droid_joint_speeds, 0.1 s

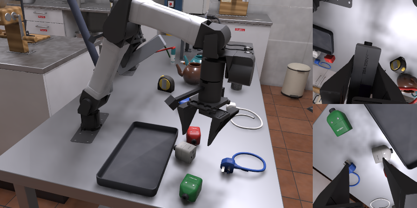R joints -18 25 77 76 92 -73, 406 -462 106, 2 -4 -100, -82 57 -4, 75. L joints 81 27 59 83 107 80, 135 -114 169, 31 -13 -94, 2 99 -14, 44. Camera 370 -1062 488, -10 89 -45, 99 13 3

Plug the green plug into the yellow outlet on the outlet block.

[0.14, 0.00, 0.01, 0.00, 0.00, 0.29, 0.00, 0.00, 0.23, -0.03, -0.23, -0.55, 1.16, 0.55]
